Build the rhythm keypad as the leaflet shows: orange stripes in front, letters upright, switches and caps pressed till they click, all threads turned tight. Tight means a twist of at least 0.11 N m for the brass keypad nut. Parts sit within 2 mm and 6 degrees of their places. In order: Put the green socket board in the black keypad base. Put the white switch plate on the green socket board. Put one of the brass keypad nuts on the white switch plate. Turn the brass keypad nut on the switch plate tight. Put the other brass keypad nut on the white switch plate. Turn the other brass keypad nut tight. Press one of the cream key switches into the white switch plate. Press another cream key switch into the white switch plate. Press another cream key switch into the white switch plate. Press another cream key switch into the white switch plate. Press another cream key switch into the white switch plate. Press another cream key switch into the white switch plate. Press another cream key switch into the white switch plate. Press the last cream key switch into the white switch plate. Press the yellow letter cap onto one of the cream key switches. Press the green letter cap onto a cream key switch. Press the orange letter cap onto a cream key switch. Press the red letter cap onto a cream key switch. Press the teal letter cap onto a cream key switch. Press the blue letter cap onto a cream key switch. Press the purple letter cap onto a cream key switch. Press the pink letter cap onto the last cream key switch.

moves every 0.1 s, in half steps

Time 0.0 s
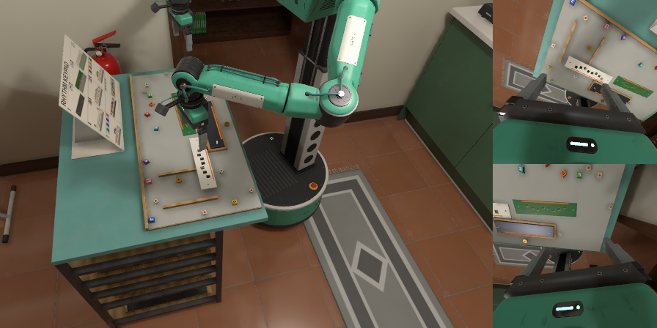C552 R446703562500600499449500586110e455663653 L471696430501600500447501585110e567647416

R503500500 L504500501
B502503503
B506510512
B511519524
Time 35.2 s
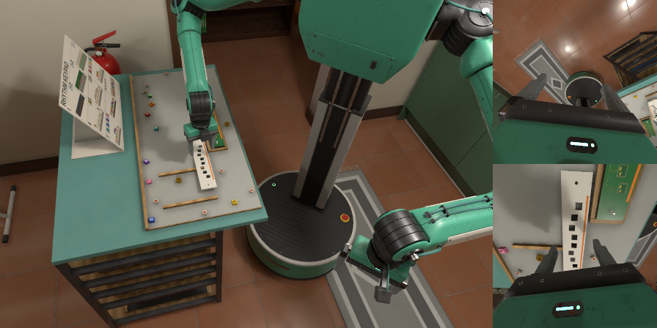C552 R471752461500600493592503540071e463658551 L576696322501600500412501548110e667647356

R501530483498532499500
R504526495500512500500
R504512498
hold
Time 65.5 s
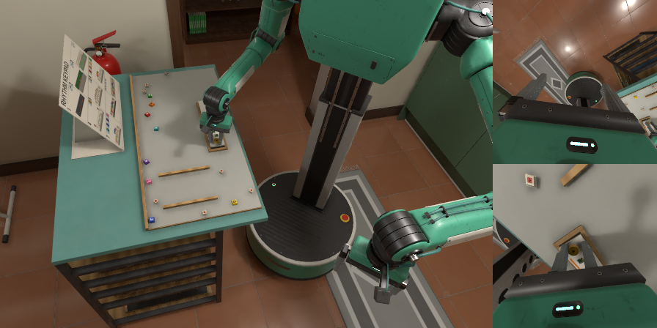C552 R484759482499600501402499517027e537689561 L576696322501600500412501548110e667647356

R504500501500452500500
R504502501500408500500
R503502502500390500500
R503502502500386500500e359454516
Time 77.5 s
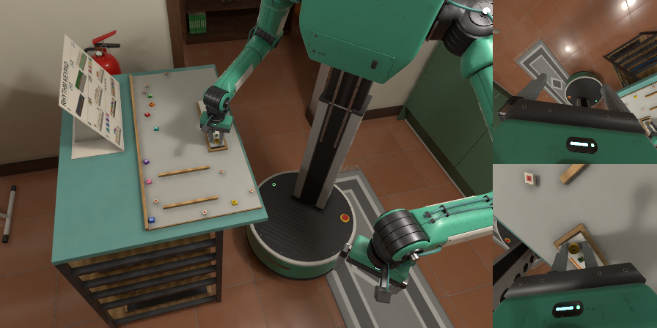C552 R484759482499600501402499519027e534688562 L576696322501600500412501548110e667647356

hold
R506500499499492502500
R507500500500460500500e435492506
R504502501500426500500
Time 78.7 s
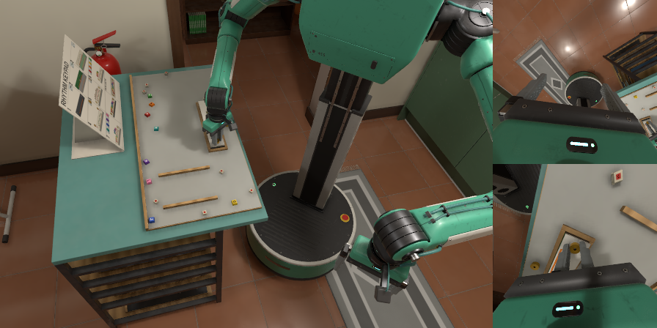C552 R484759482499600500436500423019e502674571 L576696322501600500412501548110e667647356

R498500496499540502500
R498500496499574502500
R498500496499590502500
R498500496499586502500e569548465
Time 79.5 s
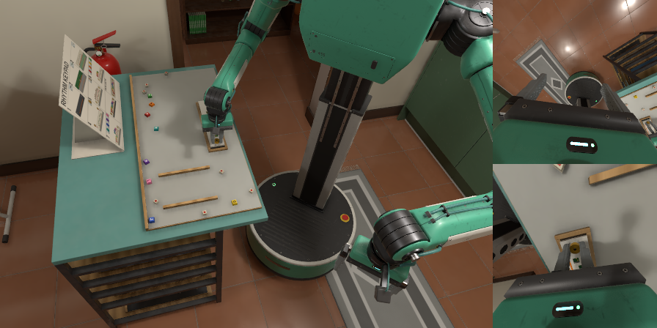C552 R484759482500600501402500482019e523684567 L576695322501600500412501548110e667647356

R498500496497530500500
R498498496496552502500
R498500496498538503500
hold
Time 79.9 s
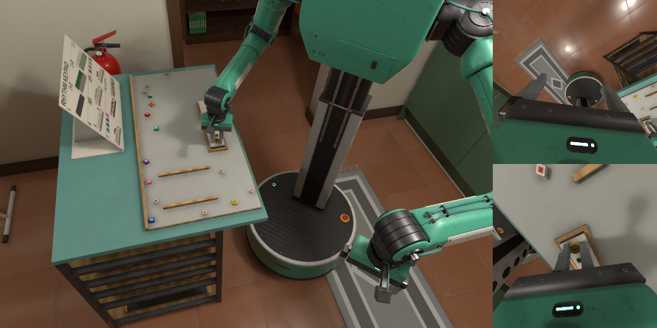C552 R485759482499600501400499505019e530687564 L576696322501600500412501548110e667647356

hold
hold
R498498496499502502510
R498498496499502502508
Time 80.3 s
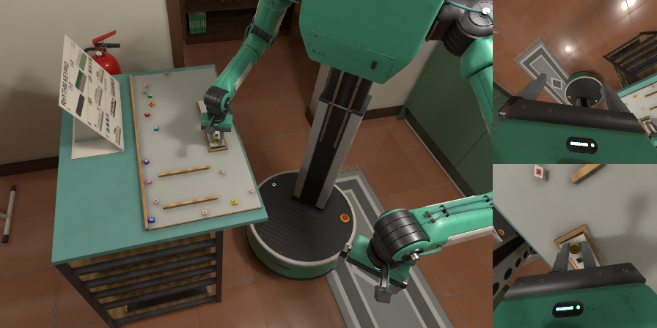C552 R484759482499600501400499506028e530687564 L576696322501600500412501548110e667647356

hold
hold
R505502504500480500500
R505502504500444500500
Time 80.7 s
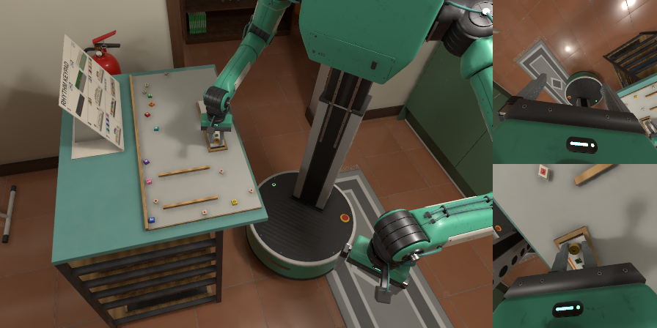C552 R484759482499600500400499494027e529686565 L576696322501600500412501548110e667647356

R503502502500418500500e393470514
R504502501500410500500
R503502502500410500500
R503502502500412500500
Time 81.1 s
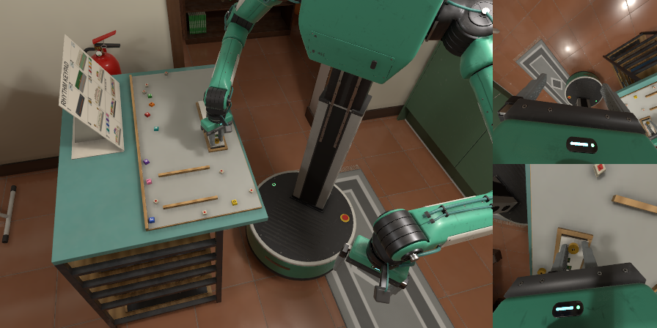C552 R484759482499600500427499432027e509677570 L576696322501600500412501548110e667647356

R503500502500432500483e411472488
R503500502500468500500
hold
R501500496
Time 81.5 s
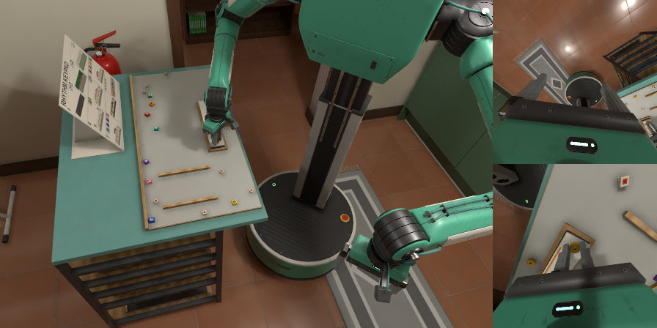C552 R484759482499600500444500417020e499673571 L576695322501600500412501548110e667647356

R501500496499516502500
R501500496499542502500
R501500496499560502500
R500500493497566500500
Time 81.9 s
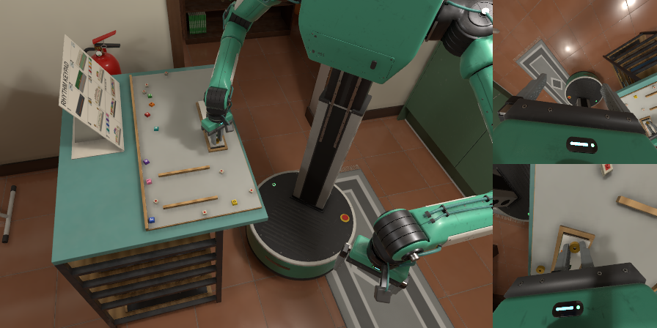C552 R484759483499600501421500439019e507677570 L576695322501600500412501548110e667647356

R500500493497552500500
hold
hold
hold
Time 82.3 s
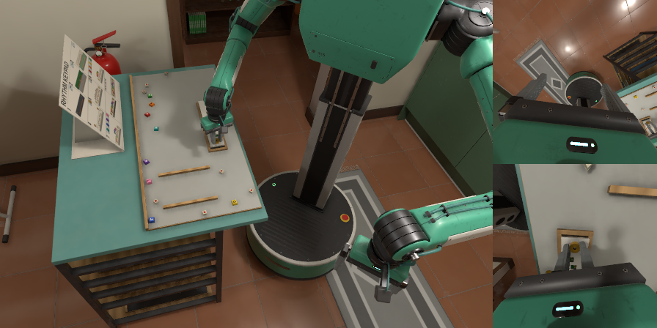C552 R484759483500600501412500452019e513680569 L576695322501600500412501548110e667647356

R499500494497504500510
R499500494497504500508
R504500498499502502500
R504500501
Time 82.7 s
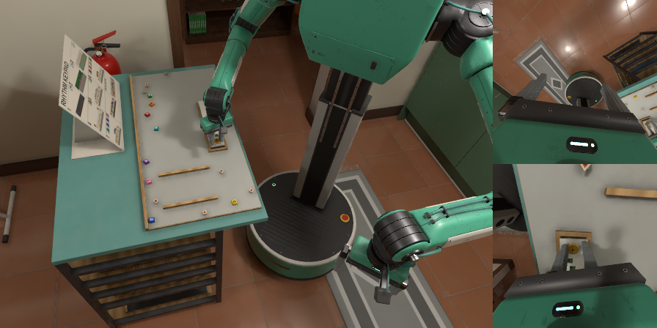C552 R484759481499600500412499453027e514680569 L576696322501600500412501548110e667647356

R504502501499480502500e460494490
R503502502500444500500
R503502502500418500500
R503502502500410500500
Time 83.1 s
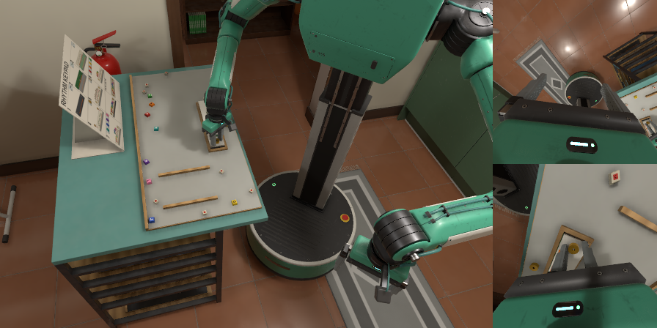C552 R484759482499600500435499424028e502674570 L576695322501600500412501548110e667647356

R503502502502410501500
R503500502502410501500
R505500504500430500483
R503500502500468500500e457486480
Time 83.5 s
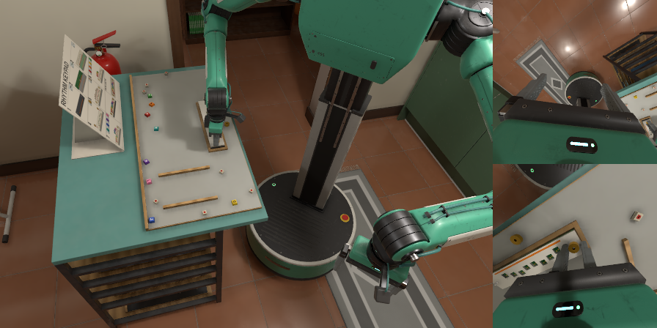C552 R484759482499600501496500400021e486666568 L576696322501600500412501548110e667647356

hold
hold
R504500498498522499500
R502500497498558499500
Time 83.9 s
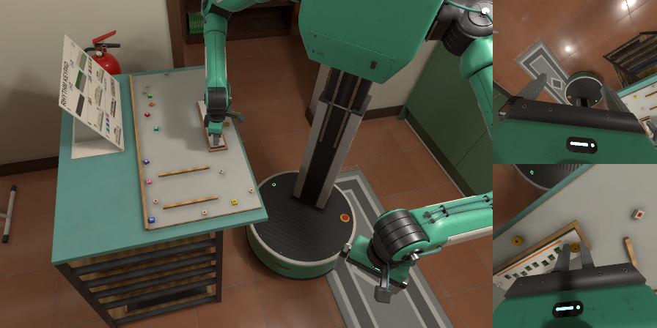C552 R484759482499600501485500401020e485666568 L576696322501600500412501548110e667647356

R502500497499582502500
R505500496499590502500
R504500495497592500500
R503500492497592500500e576552483
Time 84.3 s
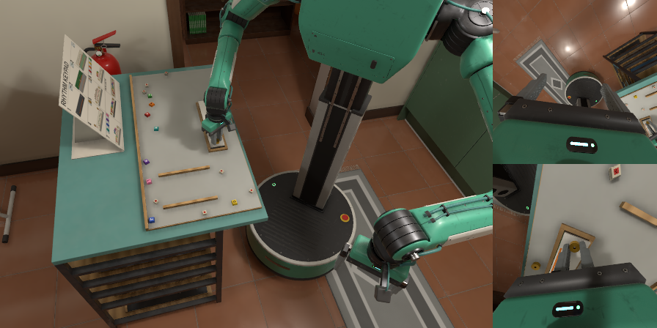C552 R484759483499600501427500432019e503675570 L576695322501600500412501548110e667647356

R503500492497574500500e556542480
R502500494497536500500
R500500493497512500500
hold
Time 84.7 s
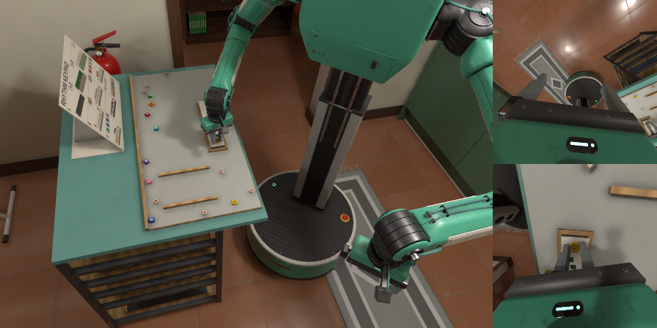C552 R484759483500600501413500451020e512679570 L576695322501600500412501548110e667647356

hold
R501500498496504502510
R502500501496502502508
hold
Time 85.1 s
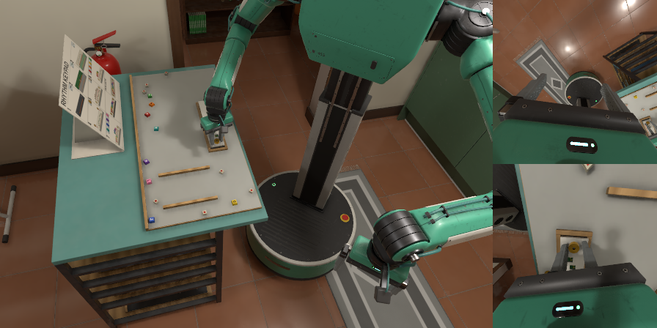C552 R484759482499600500413499451028e512679570 L576696322501600500412501548110e667647356

R505498504500502500500
R507484508
R509472514500496500500
R515466539500482500500
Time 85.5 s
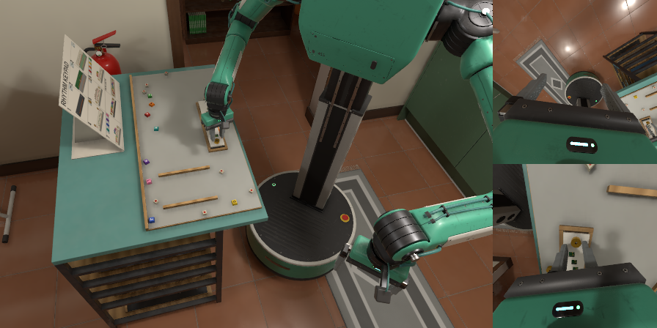C552 R485754485499600500414499448028e512677572 L576696322501600500412501548110e667647356

R523470568500470500497
R530484589499462502500
R534498594500458503500e467414553
R530518583502462501500
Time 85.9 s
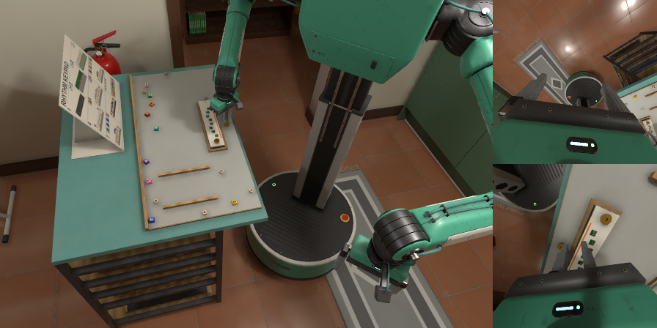C552 R491752504498600500433498426025e510658587 L576695322501600500412501548110e667647356

R522536567500470500500
R514542541500482500500
R509536517500492500500
R506522505
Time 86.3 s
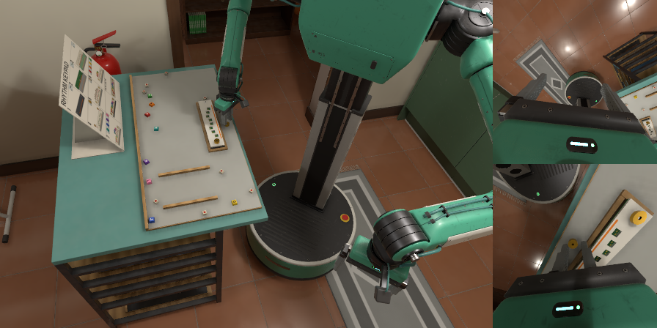C552 R493760511498600499443499418025e510653590 L576696322501600500412501548110e667647356

hold
hold
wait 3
R503502500
hold
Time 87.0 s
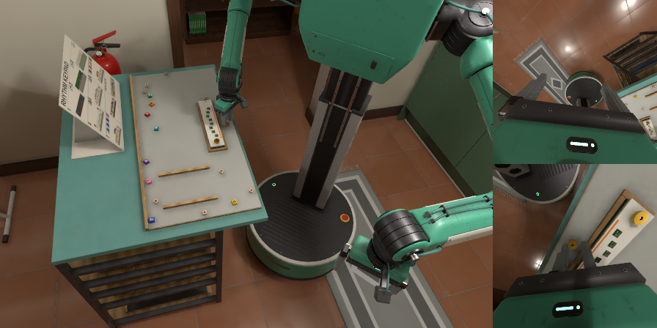C552 R493760511498600499442499418025e510654590 L576696322501600500412501548110e667647356

R504502501
hold
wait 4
R505512506503500500500
R504522511
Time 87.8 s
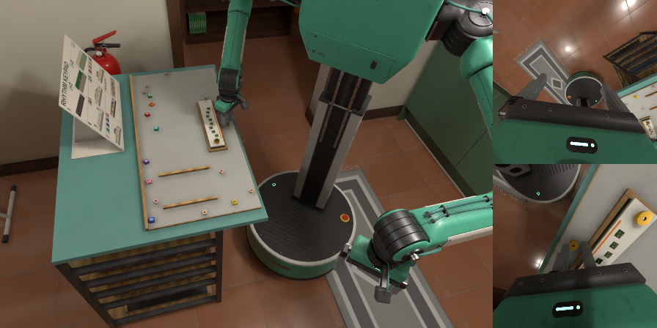C552 R493761512499600501442500418025e510654589 L576696322501600500412501548110e667647356

R504526508e478518483
R505522504500500500486
R504514501
R504506501
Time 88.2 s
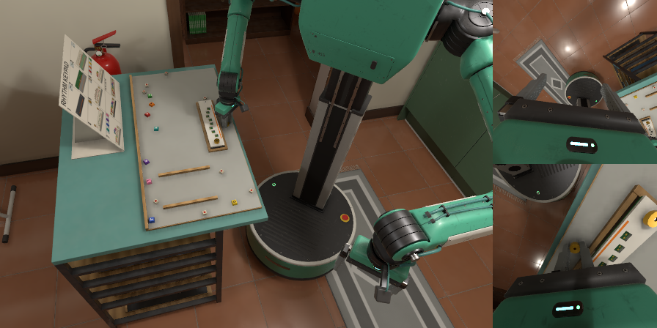C552 R493765512499600501442500418019e510656588 L576695322501600500412501548110e667647356

hold
R504502501
R504490501
R503470502500498500500
R497444510500488500500
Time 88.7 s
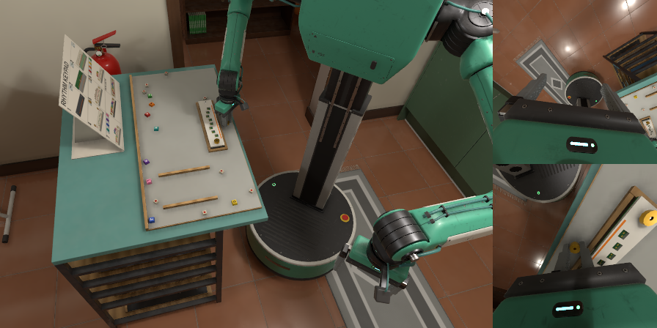C552 R493762512499600501443500418019e510654590 L576696322501600500412501548110e667647356

R489432522500474500500e422432506
R475454533500454500500e394418494
R464482543500438500500e392424480
R463498542500438500500e461464495
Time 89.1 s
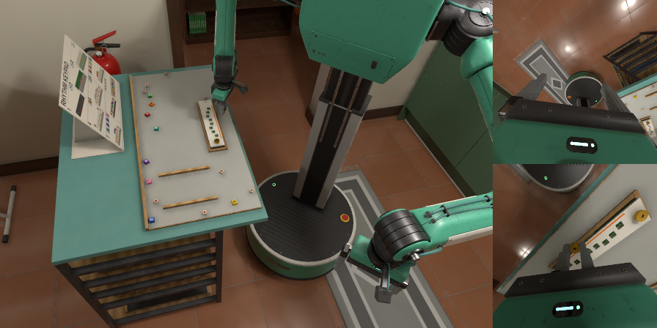C552 R487751519499600500473500404019e494636592 L576695322501600500412501548110e667647356

R468500536500446500500e549516515
R474500538500448503500e579536518
R470500543500440503500e570536511
R462502546499432502500e550530503
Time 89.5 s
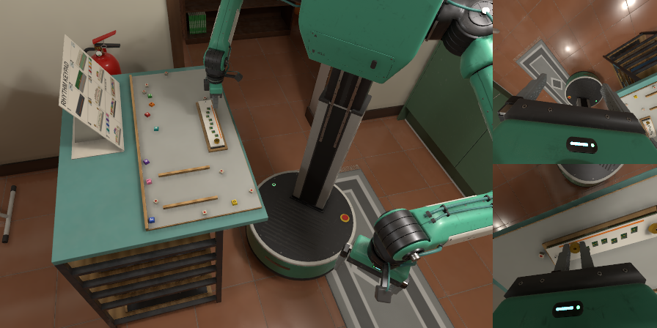C552 R479751528499600501516501401019e512639597 L577695322501600500412500548110e667647356

R456504544500428500500e530528497
R457504543502424501500e512524494
R468502536500418503500e498518493
R482500527500412503500e488512493
